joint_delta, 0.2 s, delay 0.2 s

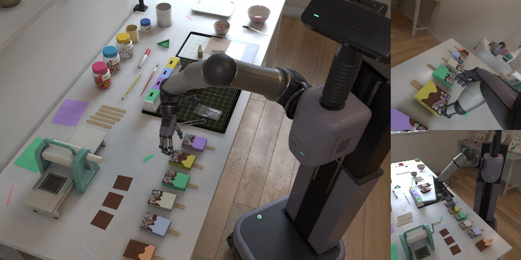R joints 125 0 -45 107 -98 76 53, 415 -274 90, -18 19 -97, 75 67 0, 68, tips 13 -1 104, 18 80 105, 3 80 105, -10 80 102. Torso joints 690. Base. Camera 712 510 1122, -28 -59 -75, -90 43 -1

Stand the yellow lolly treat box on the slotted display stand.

R462517527500534474459499t500500500i500500500m500500500r500500500 B500500500
